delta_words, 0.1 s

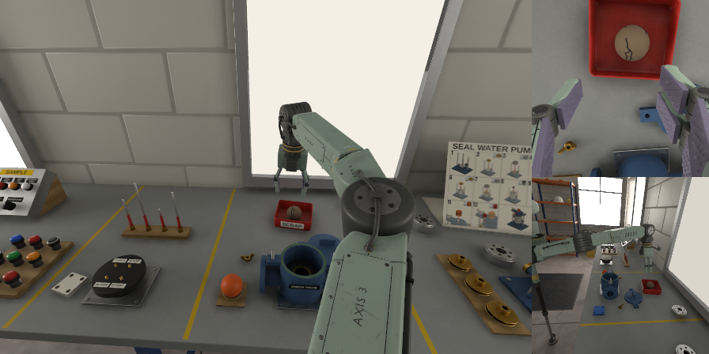R 80 406 670, 1 99 16, 99 1 -15, 70. Base. Camera 1367, 0 48 88, 100 0 0

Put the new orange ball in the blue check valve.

R left 34 up 6 near 54 tipnear 8 ccw 2
